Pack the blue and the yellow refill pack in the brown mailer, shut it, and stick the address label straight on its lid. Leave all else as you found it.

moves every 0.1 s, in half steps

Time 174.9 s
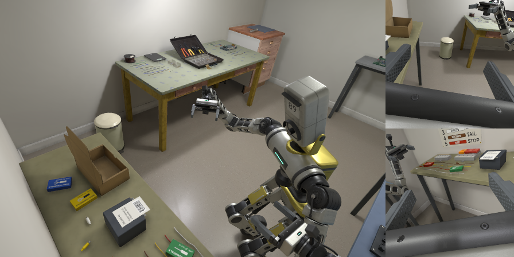C537 R524660483485507401401503515110e579710547 L568663361441507580581511558110e614728335

hold
R500496500 L500496500
R500488500e500488500 L500488500e500488500
R500478500e500476500 L500478500e501476501
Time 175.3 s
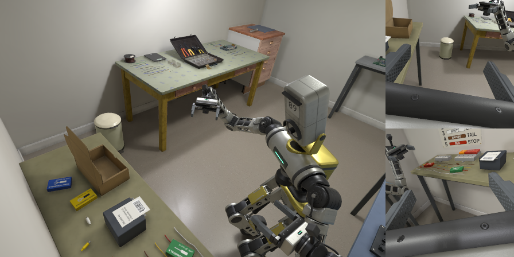C537 R524658483485507401401503515110e579709547 L568661361441507580581511558110e614727335

R500466500e501466499 L500466500e501466501
R500458500e500458500 L500456500e499458499
R500448500e497450503 L500448500e498450494
R500450500e497452503 L500450500e498452494
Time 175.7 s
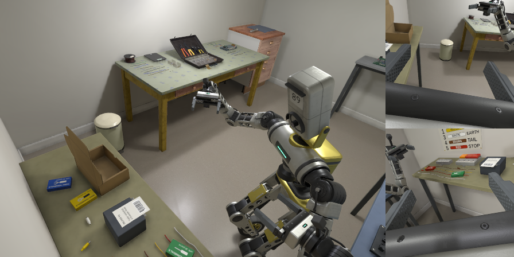C537 R524648483485507401401503515110e578700547 L568651361441507580581511558110e613718334

R500456500e499456501 L500456500e500456497
R500458500e500460500 L500460500e500460500
R500458500e499460499 L500458500e500460500
R500460500e501460499 L500460500e500460503
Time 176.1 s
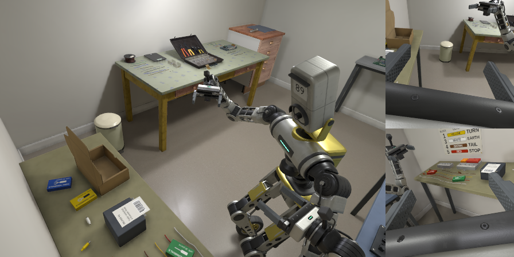C537 R524639483485507401401503515110e578691547 L568642361441507580581511558110e613708334

R500458500e500458500 L500458500e500458500
R500458500e500460500 L500460500e500460500
R500462500e500462500 L500462500e501462501
R500462500e501462499 L500462500e500462503
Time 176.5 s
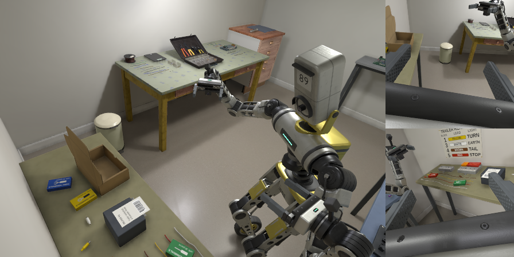C537 R524630483485507401401503515110e578682547 L568633361441507580581511558110e613699334

R500458500e500458500 L500458500e500458500
R500458500e500458500 L500458500e500458500
R500460500e500460500 L500460500e501460501
R500460500e500460500 L500460500e501460501
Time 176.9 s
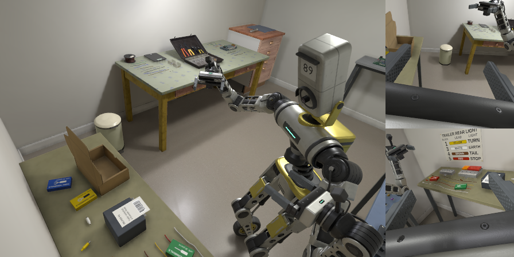C537 R524621483485507401401503515110e578673547 L568624361441507580581511558110e613690334

R500460500e500458500 L500460500e500460500
R500462500e503460500 L500462500e500462503
R500470500e504466499 L500468500e502466509
R500480500e506478498 L500480500e504478507
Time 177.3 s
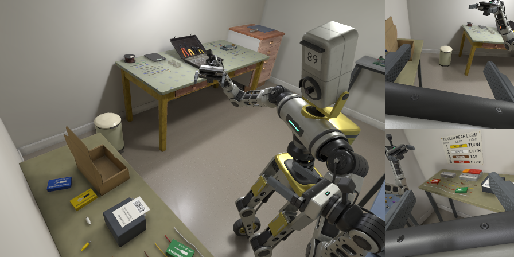C537 R524614483485507401401503515110e579665547 L568617361441507580581511558110e614682335

R500492500 Le501492504
L500498500
hold
hold
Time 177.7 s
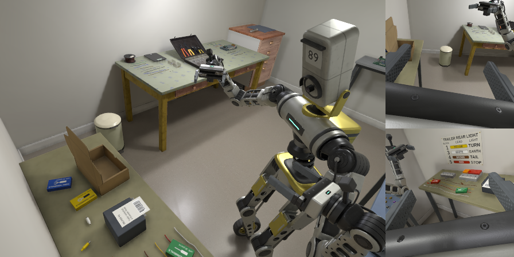C537 R524613483485507401401503515110e579664547 L568616361441507580581511558110e614681335

hold
B501500499
B507500492
B520500479
B534499464
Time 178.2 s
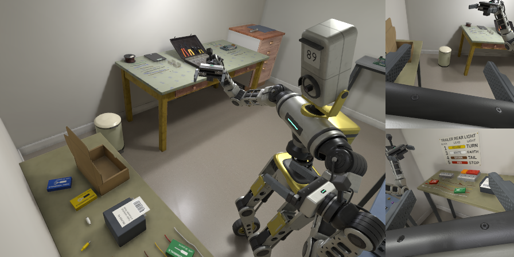C537 R523613486483507402402503518110e578664548 L563616362443507582582511556110e607681335

R494504502 L491502502 B547498451
B555497441
B560496436
R499500501 B560496435
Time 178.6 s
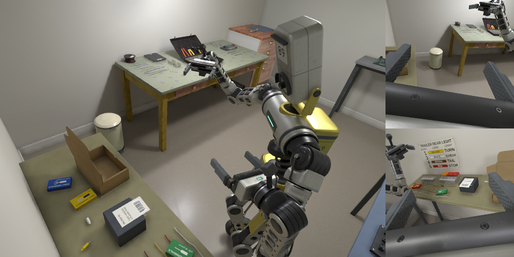C537 R509613502466507406406503534110e575664554 L528616373458507590590511541110e568681340

B557497438
B551498445
B542498456
R501498499 B529499469
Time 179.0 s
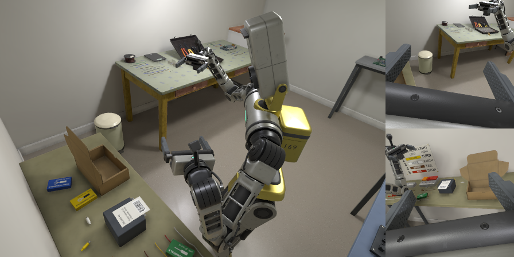C537 R498613520451507413413503549110e572664560 L495617390474507596596511526110e529681350

B514499484
B508500493
R504498496 L506498495 B516500492
R496500498 B533500485
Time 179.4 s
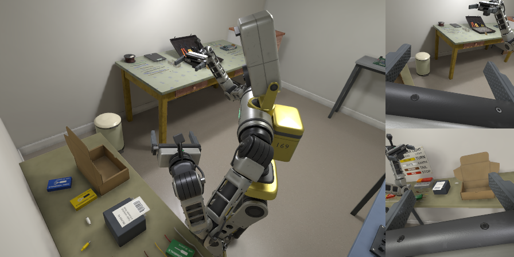C537 R497613524448507415415502552110e571664562 L489616395477507597597512522110e520681354

B547499479
L493502504 B553499477
R501500501 B550499477
B541499481
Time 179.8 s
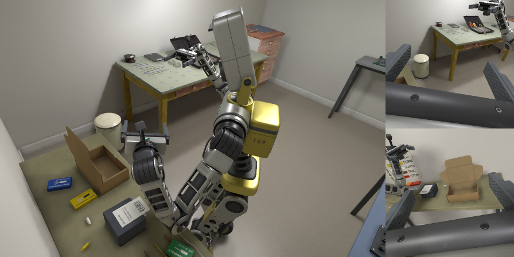C537 R480613536442507419419503558110e558664568 L464617406484507598598511516110e494681363

B526500488
hold
R504498496
hold
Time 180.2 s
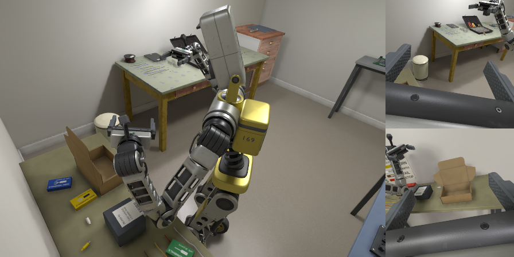C537 R476613539441507420420503559110e554664570 L457616410486507599598511513110e486681366

hold
hold
hold
L493480498498494494475
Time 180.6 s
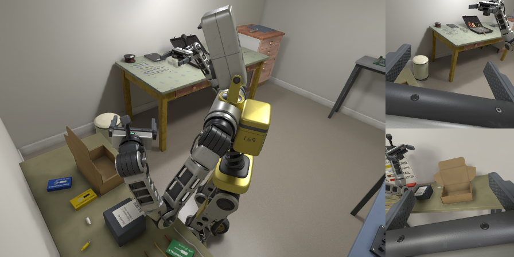C537 R476613539441507420420503560110e555664570 L458616410486507599598511514110e486681366

L480458496497486487500
L471440494496480480500
L464432492494476476500
L461434489494474476500
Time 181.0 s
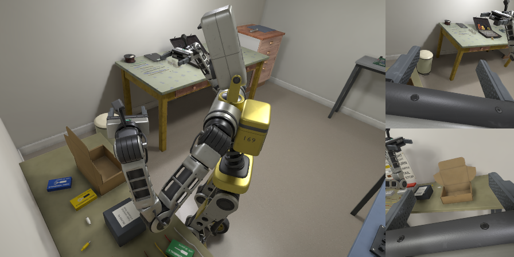C537 R476613539441507420420503560110e555664570 L452605409474513596596498526085e481668355

L460442488494474476500
L458450486494474476500
L458458486493474474500
L458468486495474473500e512422460
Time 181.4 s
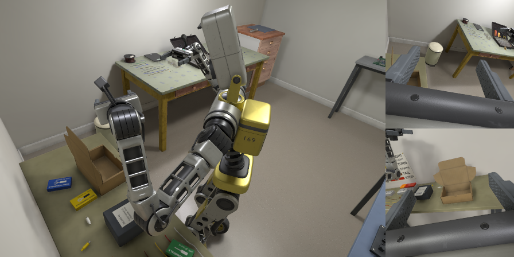C537 R476613539441507420420503560110e555664570 L443594406460525588588482545085e482649343

L457478485493474474500
L456486483493474474500
L457494482494474476500
L457502482494474476500e500456494
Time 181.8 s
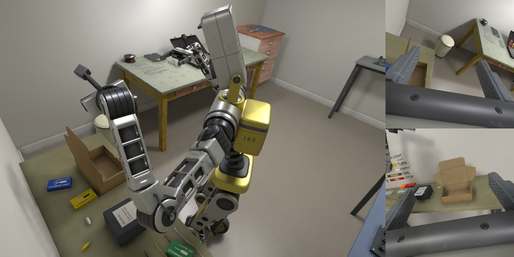C537 R476613539441507420420503560110e555664570 L434590402450538578572469562085e486633336

L454510482493474474500e478472511
L456518483492474473500e469482519
L458526483492474473500e469486519
L460532482493474474500e475494520
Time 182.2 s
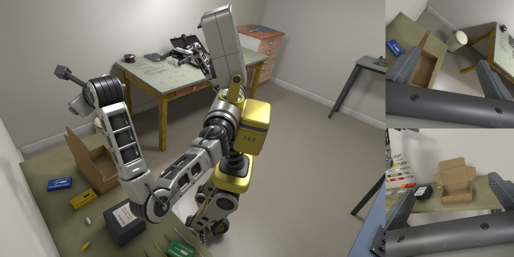C537 R476613539441507420420503560110e555664570 L424594398445552565551460576085e481628339

L460538482492474475500e478496517
L461544484492474475500
L464550484493474474500
L465556485493474474500
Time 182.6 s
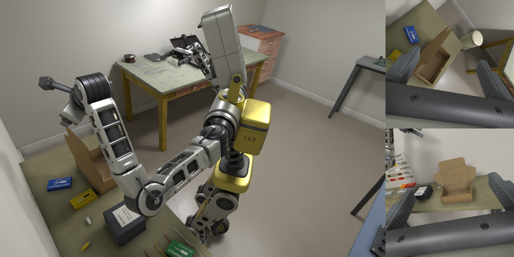C537 R476613539441507420420503560110e555663569 L416603395445566551527457586085e477628343

L467562487490474474500
L467568487490474474500
L468572488492474475500
L471576491493474474500
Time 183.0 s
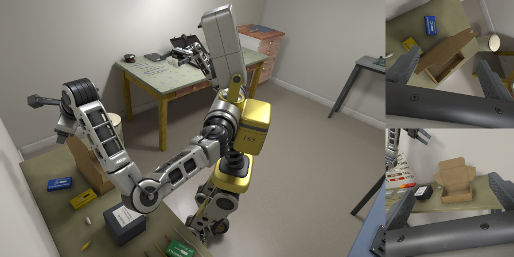C537 R476613539441507420420503560110e555663569 L409618392451579536502459591085e474629345

L475580493493474474500
L478584493492472475500
L479588495492472475500
L480590499492474475500
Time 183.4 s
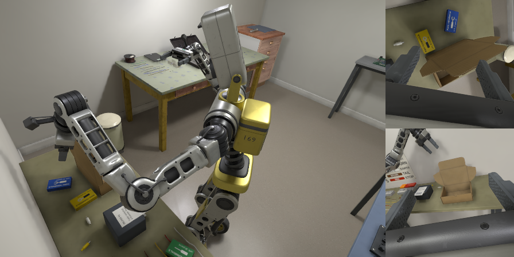C537 R476613539441507420420503560110e555663569 L404636390461589522476467591085e472632348

L483594502492474475500
L487596503492472475500
L490598504493472477500
L493600507494472476500
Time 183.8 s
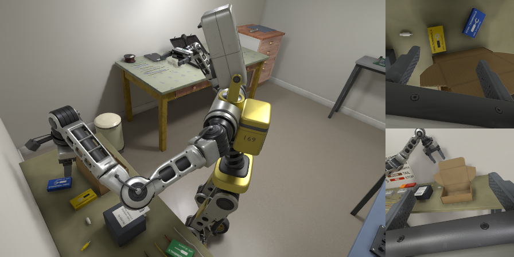C537 R476613539441507420420503560110e555663569 L401657391475596510452479585085e469638352

L495602510494472476500
L496604514493472477500
L499604514493474477500
L502602514496478480500
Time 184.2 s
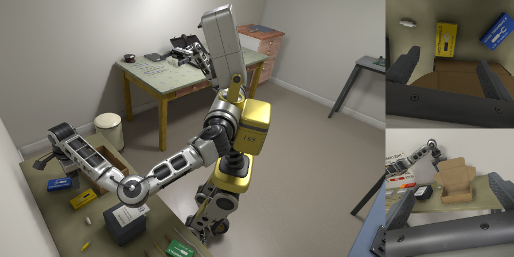C537 R476613539441507420420503560110e555663569 L400680393492600503433493574085e465644359

L502600511495482486500
L501596507498488491500
L500588503499494496500
L501572501
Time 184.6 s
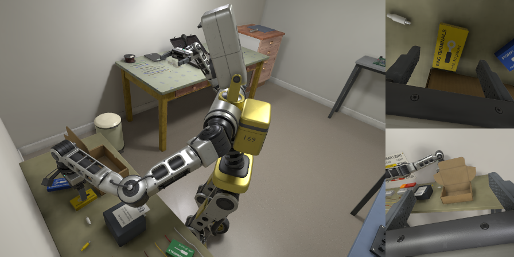C537 R476613539441507420420503560110e555663569 L400700395500600500426500567085e465651364

L501552501
L500526500
L500508500
hold
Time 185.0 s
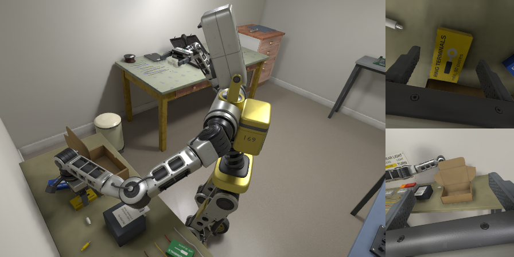C537 R476613539441507420420503560110e555663569 L400708395500600500426500567085e465654364

hold
L499512499
L499526499
L499534499
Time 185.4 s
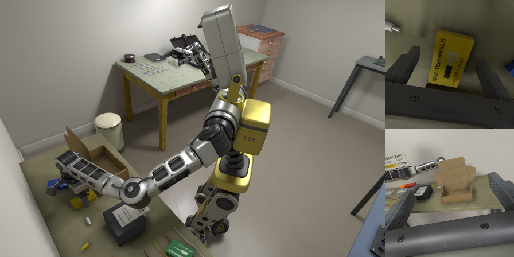C537 R476613539441507420420503560110e555663569 L400711395500600500426500567085e466655365

L499530499
L500518500
hold
hold
hold
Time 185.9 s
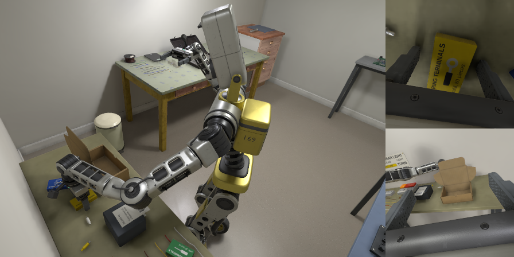C537 R476613539441507420420503560110e555663569 L400714395500600500426500567085e466656366

L500500500500500500463
hold
hold
L500500500500500500495
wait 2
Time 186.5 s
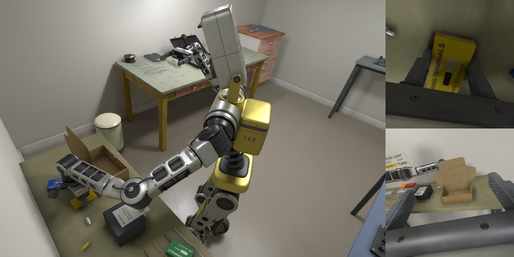C537 R476613539441507420420503560110e555663569 L400714395500600500426500567051e466656366

L500490500
L500470500
L500446497501502501500
L502428493500504503500
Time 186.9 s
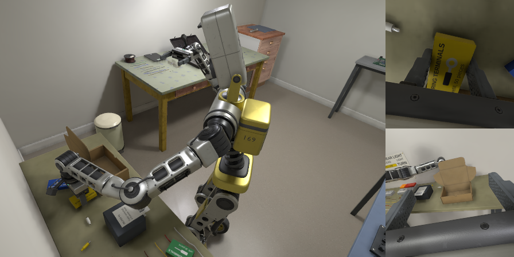C537 R476613539441507420420503560110e555663569 L400709395500600500426499568050e466654364

L504414483501506504500
L509406474501510507500
L513400467502514509500
L518400466502518509500
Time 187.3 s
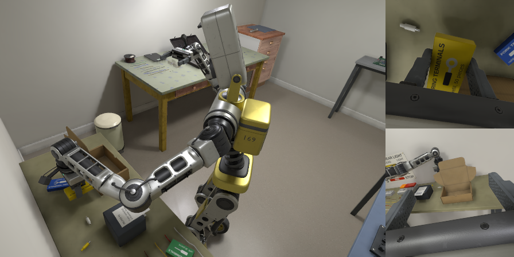C537 R476613539441507420420503560110e555663569 L402689390494600501431495573050e468647356

L522398470501520510500
L528400475501522510500
L537404481499524508500
L545408490499530508500
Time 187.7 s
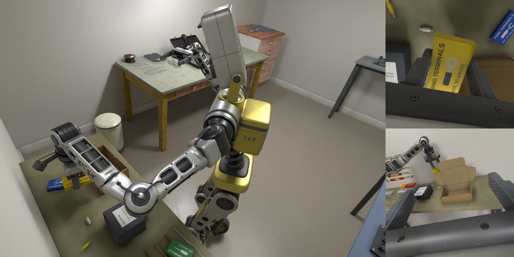C537 R476613539441507420420503560110e555663569 L408667384487599503445490583050e473639348

L555422505499534508500e525464467
L564442521500536506500
L570464542499536501500e517482483
L571484562497536500500e504486496
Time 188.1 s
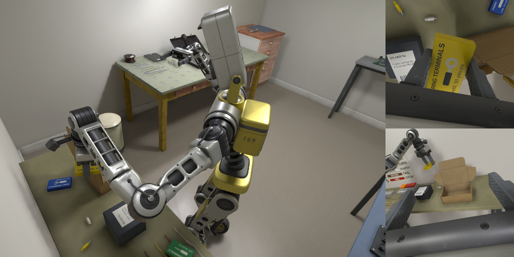C537 R476613539441507420420503560110e555664570 L421654388483598506469489594050e478633342

L568500576496534498500e491492508
L563512586496532496500e479494516
L555518593498530494500e467494529
L551516597498528494500e459488539
